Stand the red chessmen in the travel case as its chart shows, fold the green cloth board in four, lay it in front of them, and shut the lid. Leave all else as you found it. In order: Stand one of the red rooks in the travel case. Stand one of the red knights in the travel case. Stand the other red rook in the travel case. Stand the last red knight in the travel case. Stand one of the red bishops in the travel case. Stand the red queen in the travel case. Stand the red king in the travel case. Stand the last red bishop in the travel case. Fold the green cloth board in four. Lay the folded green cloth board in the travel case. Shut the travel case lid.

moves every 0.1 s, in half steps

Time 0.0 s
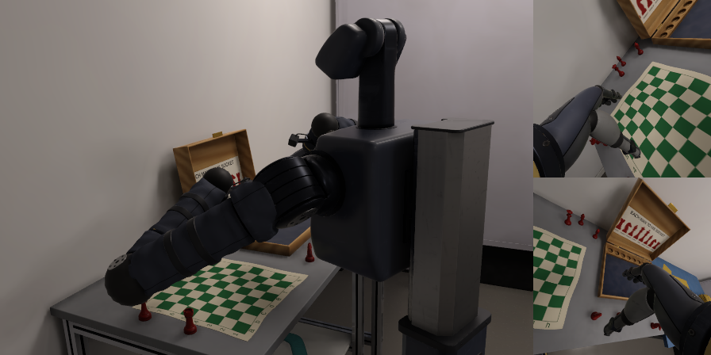C514 R518594581500600500435500576096t515488623i521606624m504606625r487607622l472604602e602568602 L455617533500600500565500424096t515512623i521394624m504394625r487393622l472396602e434596447

hold
B500500495
B500500481
B500500462
R504500502 B500500448
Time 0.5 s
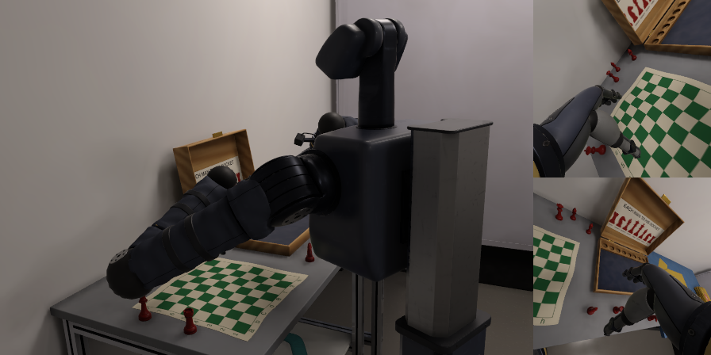C514 R527594584500600500441500581096t515488623i521606624m504606625r487607622l472604602e609568599 L460617541500600500559500419096t515512623i521394624m504394625r487393622l472396602e433596454

R505500503 L505498503 B500500440
B500500438
R501500499 L500500500 B500500443
B500500455
B500500471
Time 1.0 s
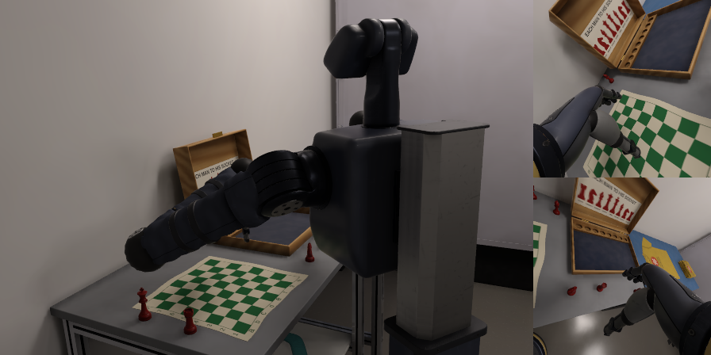C514 R550594588500600500457500591096t515488623i521606624m504606625r487607622l472604602e636568586 L476617559500600500543500410096t515512623i521394624m504394625r487393622l472396602e432596482

R496500498 B500500488
R494500500 L497500497 B500500498
B500500499
B500500497
B500500495
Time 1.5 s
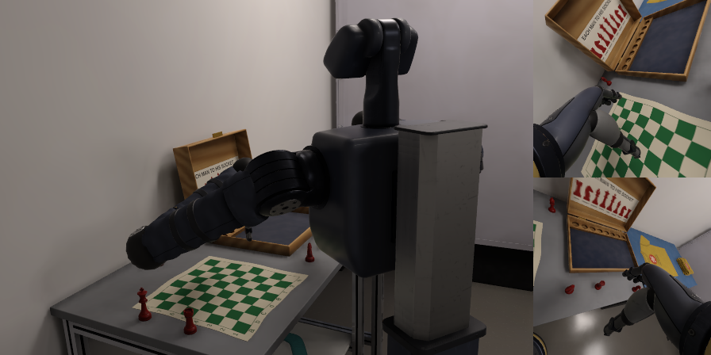C514 R553594589500600500460500592096t515488623i521606624m504606625r487607622l472604602e639568584 L478617561500600500540500408096t515512623i521394624m504394625r487393622l472396602e433596485

B500500493
B500500491
B500500490
B500500489
B500500488
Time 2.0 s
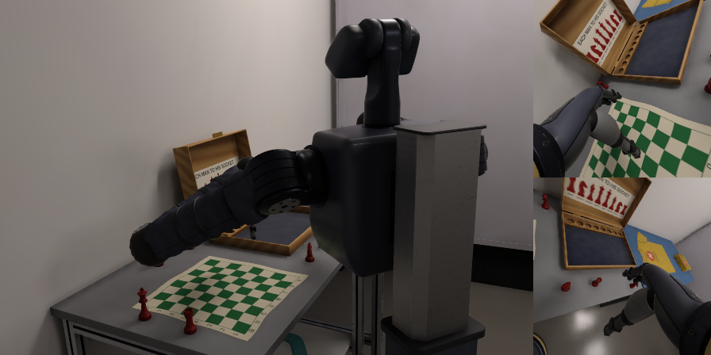C514 R556594589500600500463500593096t515488623i521606624m504606625r487607622l472604602e642568581 L481617564500600500537500407096t515512623i521394624m504394625r487393622l472396602e433596489

B500500487
B500500486
B500500485
B500500484
B500500484
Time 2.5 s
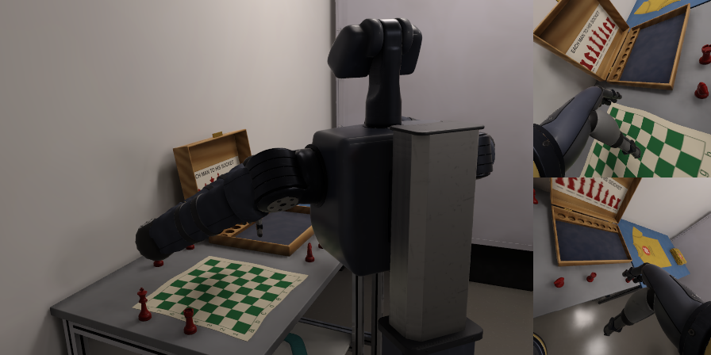C514 R564594589500600500469500595096t515488623i521606624m504606625r487607622l472604602e648568577 L487617568500600500531500405096t515512623i521394624m504394625r487393622l472396602e434596496

B500500483
B500500483
B500500482
B500500482
B500500482
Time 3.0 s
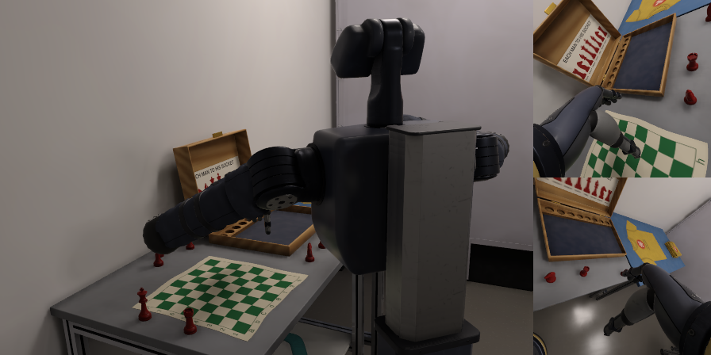C514 R572594589500600500475500597096t515488623i521606624m504606625r487607622l472604602e655568571 L493617573500600500525500403096t515512623i521394624m504394625r487393622l472396602e436596505

B500500483
B500500483
B500500484
B500500484
B500500485
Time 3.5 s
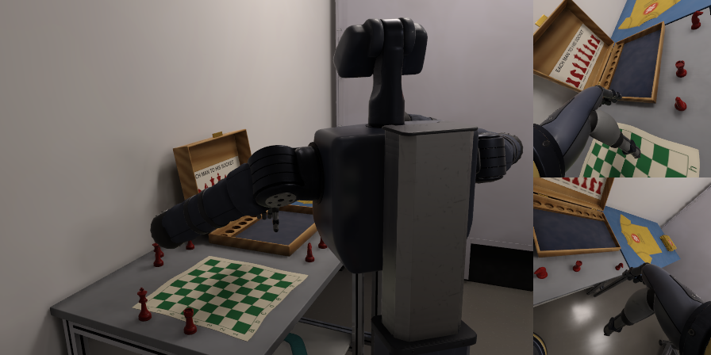C514 R579594588500600500481500598096t515488623i521606624m504606625r487607622l472604602e662568565 L500617577500600500519500402096t515512623i521394624m504394625r487393622l472396602e439596512

B500500485
B500500486
B500500487
B500500489
B500500490
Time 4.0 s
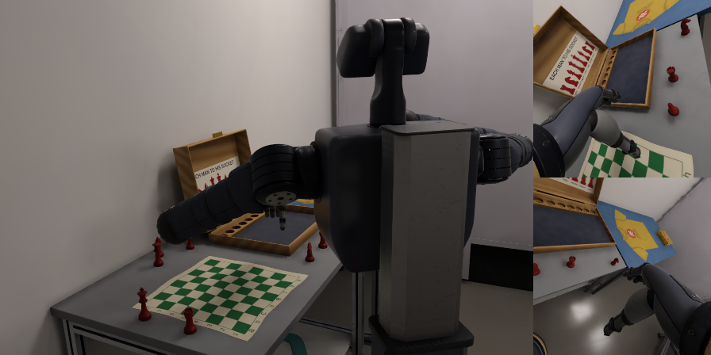C514 R584594587500600500486500599096t515488623i521606624m504606625r487607622l472604602e666568559 L505617580500600500514500401096t515512623i521394624m504394625r487393622l472396602e441596519

B500500491
B500500492
B500500494
B500500495
B500500497
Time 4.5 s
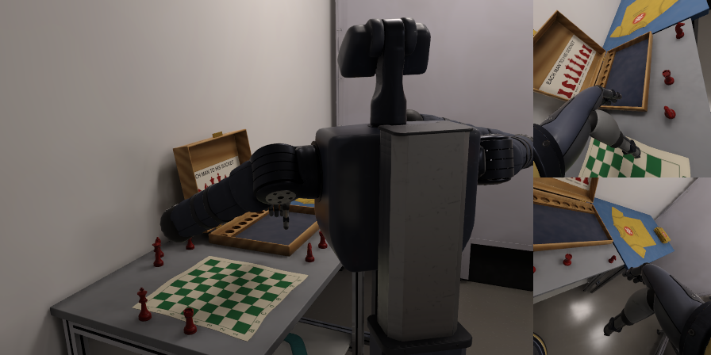C514 R588594586500600500488500599096t515488623i521606624m504606625r487607622l472604602e669568556 L508617581500600500512500401096t515512623i521394624m504394625r487393622l472396602e443596522

hold
hold
hold
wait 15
B495500500
B483500500
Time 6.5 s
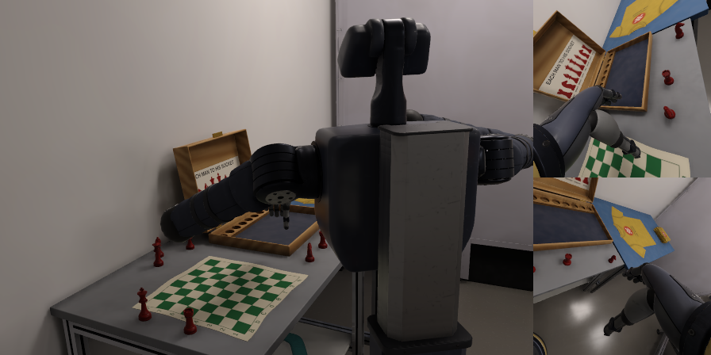C514 R588594586500600500489500599096t515488623i521606624m504606625r487607622l472604602e669568556 L508617581500600500511500401096t515512623i521394624m504394625r487393622l472396602e443596521

B468500500
B459500500
B460500500
B470500500
B486500500
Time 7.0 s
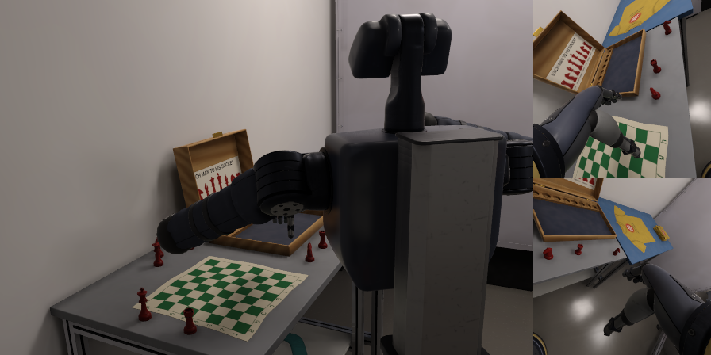C514 R590594565500600501489499599096t515488623i521606624m504606625r487607622l472604602e671568537 L510616561500600501511501401096t515512623i521394624m504394625r487393622l472396602e445596503

hold
hold
hold
hold
B500500499
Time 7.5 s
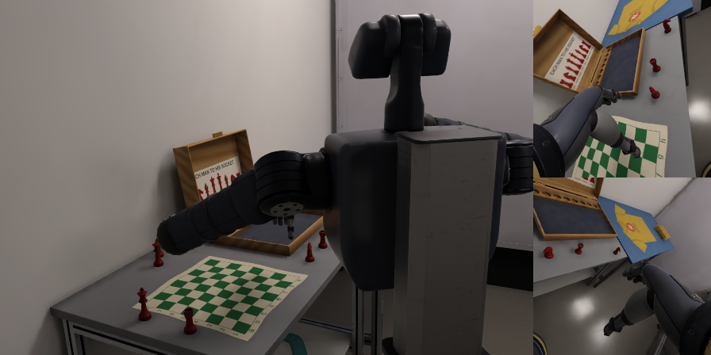C514 R590595567500600500489500599096t515488623i521606624m504606625r487607622l472604602e671568537 L510617562500600500511500401096t515512623i521394624m504394625r487393622l472396602e445596503

B500500493
B500500481
B500500466
R506500498 L504498499 B500500453
B500500443
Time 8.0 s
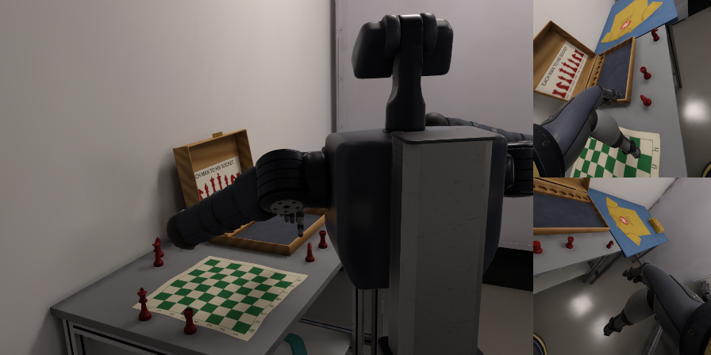C514 R600594564500600500498500600096t515488623i521606624m504606625r487607622l472604602e679568526 L521617566500600500502500400096t515512623i521394624m504394625r487393622l472396602e450596513

L503500500 B500500435
B500500430
B500500426
L501500499 B500500426
B500500428
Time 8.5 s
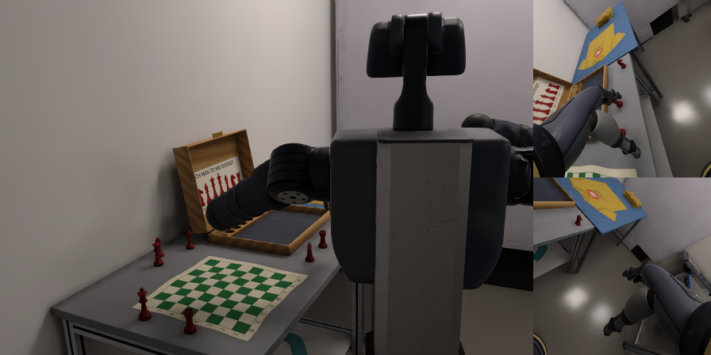C514 R629594550500600500524500597096t515488623i521606624m504606625r487607622l472604602e695568493 L553617574500600500476500403096t515512623i521394624m504394625r487393622l472396602e471596541

B500500433
B500500441
B500500451
B500500463
L497500500 B500500476
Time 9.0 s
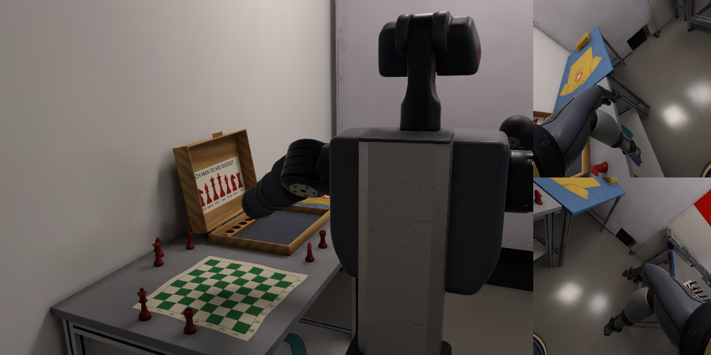C514 R648595535500600500543500590096t515488623i521606624m504606625r487607622l472604602e701568465 L578617573500600500457500410096t515512623i521394624m504394625r487393622l472396602e492596558

L496500501 B500500490
R497498503 B504500498
B511500501
L500500503 B520500501
B529500501
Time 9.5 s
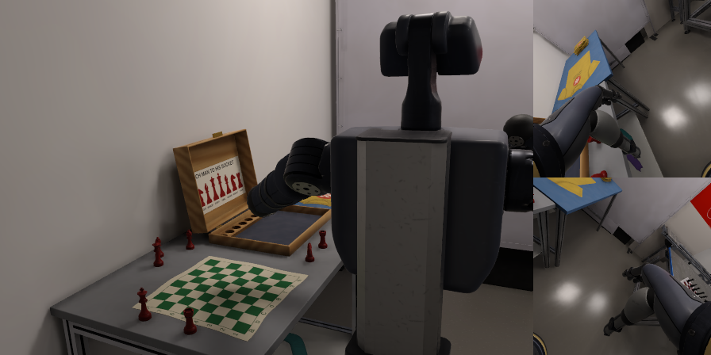C514 R651594535500600500546500589096t515488623i521606624m504606625r487607622l472604602e703568467 L582617575500600500455501411096t515512623i521394624m504394625r487393622l472396602e496596564

B537500500
B543500500
R500502503 B550500500
B556500500
B561500500
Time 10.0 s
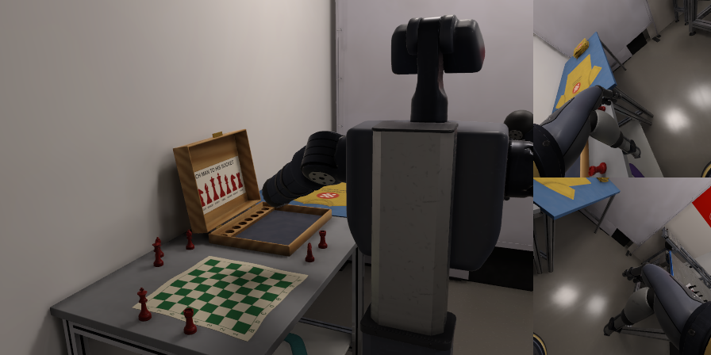C514 R663594559500600500545500589096t515488623i521606624m504606625r487607622l472604602e714568489 L594617599500600500455500411096t515512623i521394624m504394625r487393622l472396602e507596586

B564500500
B567500500
B569500500
B570500500
R500500500 B570500500
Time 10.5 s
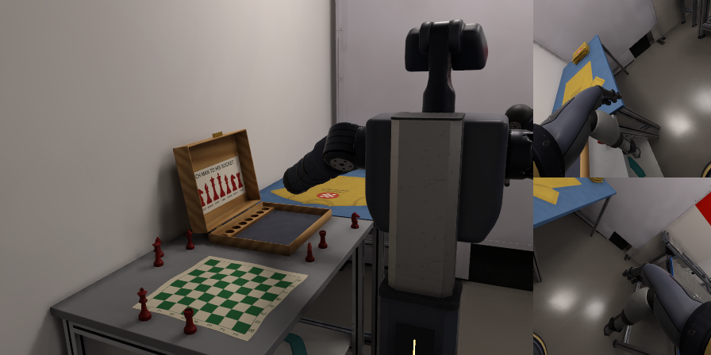C514 R680594592500600500545500589096t515488623i521606624m504606625r487607622l472604602e731568522 L611617632500600500455500411096t515512623i521394624m504394625r487393622l472396602e524596619

B568500500
B565500500
B561500500
B556500500
B551500500
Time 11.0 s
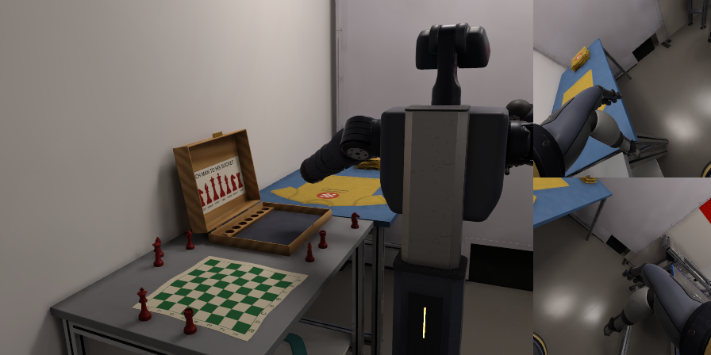C514 R696595623500600500545500589096t515488623i521606624m504606625r487607622l472604602e747568553 L627617663500600500455500411096t515512623i521394624m504394625r487393622l472396602e539596649

B544500500
B537500500
B529500500
B521500500
B512500500
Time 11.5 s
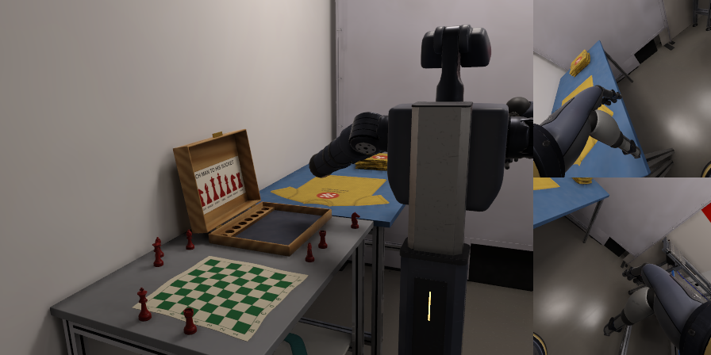C514 R704595640500600500545500589096t515488623i521606624m504606625r487607622l472604602e755568569 L636617680500600500455500411096t515512623i521394624m504394625r487393622l472396602e548596666

hold
B500500505
B500500513
B500500522
B500500530
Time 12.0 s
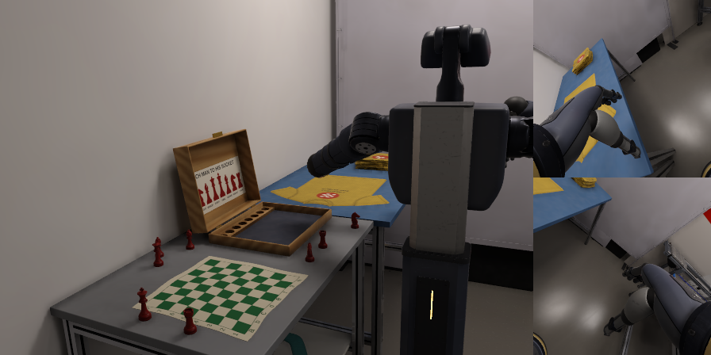C514 R703594642500600500543500590096t515488623i521606624m504606625r487607622l472604602e755568575 L633617680500600500457500410096t515512623i521394624m504394625r487393622l472396602e545596665

L499502501 B500500538
R497498500 B500500545
B500500552
R499500501 L497500500 B500500558
B500500563
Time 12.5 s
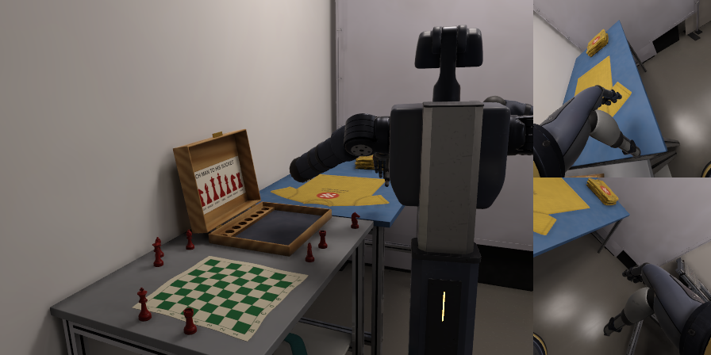C514 R687594655500600500528500596096t515488623i521606624m504606625r487607622l472604602e750568600 L612617681500600500472500404096t515512623i521394624m504394625r487393622l472396602e527596650

B500500568
B500500573
L499498499 B500500576
B500500579
B500500581
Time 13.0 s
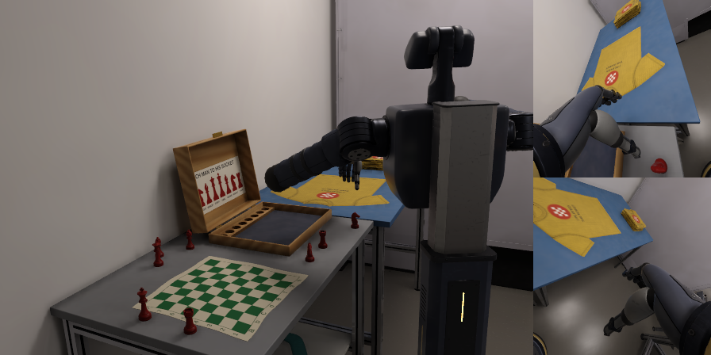C514 R655595671500600500498500600096t515488623i521606624m504606625r487607622l472604602e733568634 L576617674500600500502500400096t515512623i521394624m504394625r487393622l472396602e505596621

R499500499 B500500582
B500500582
B500500582
B500500581
R500498500 B500500578
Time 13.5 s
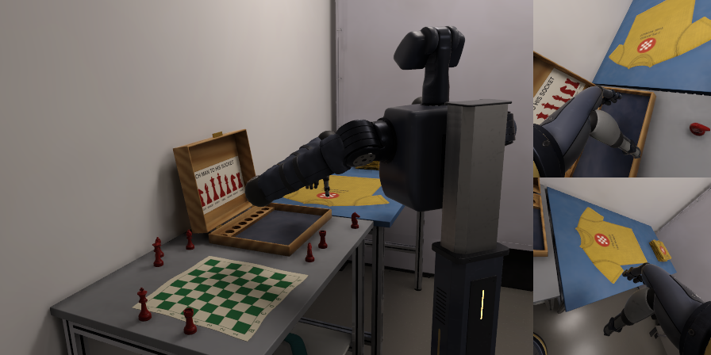C514 R619595677500600500467500594096t515488623i521606624m504606625r487607622l472604602e704568666 L542617655500600500533500406096t515512623i521394624m504394625r487393622l472396602e491596583

B500500575
B500500571
B500500567
B500500561
B500500555
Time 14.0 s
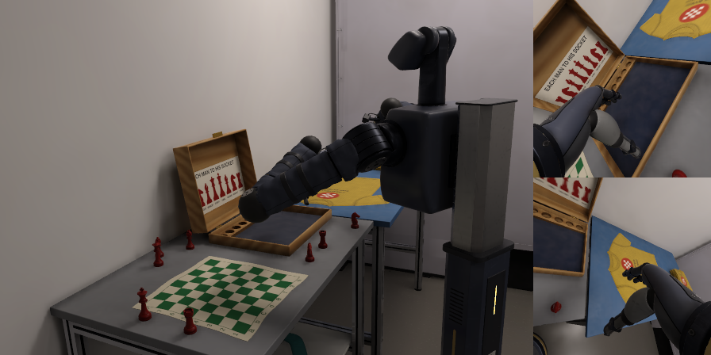C514 R587594673500600500444500583096t515488623i521606624m504606625r487607622l472604602e673568685 L519617631500600500556500417096t515512623i521394624m504394625r487393622l472396602e489596548

R503500500 B500500548
L501500501 B500500542
B500500534
B500500526
B500500518
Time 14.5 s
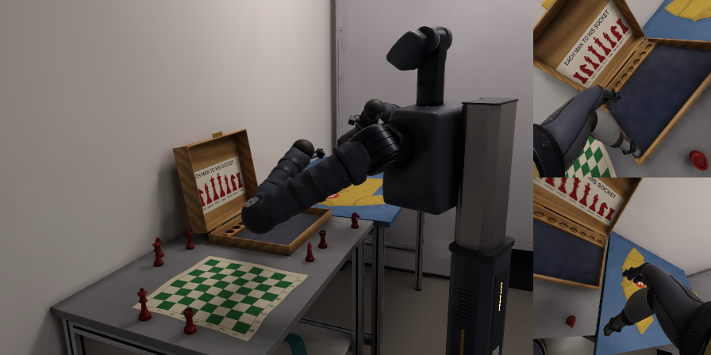C514 R572594667500600500433500574096t515488623i521606624m504606625r487607622l472604602e654568691 L510617617500600500567500426096t515512623i521394624m504394625r487393622l472396602e492596529

L501500501 B500500510
R504500502 L503500503
hold
hold
R499500499
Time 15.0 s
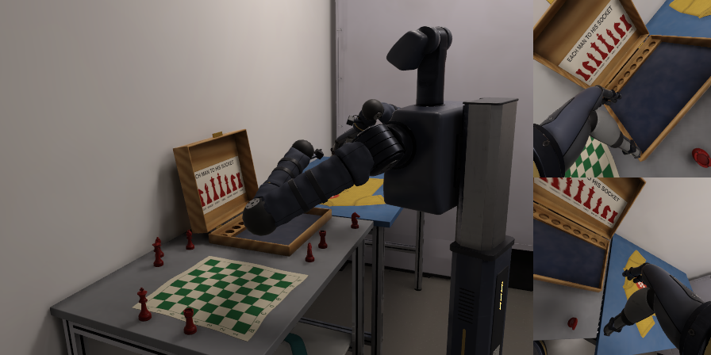C514 R570594667500600500431500572096t515488623i521606624m504606625r487607622l472604602e652568692 L509617615500600500569500428096t515512623i521394624m504394625r487393622l472396602e493596528

hold
hold
hold
Rm500499500
Ri498500500m500488501r500494501l500499500
Ri496500500m500457488r500467498l502482507
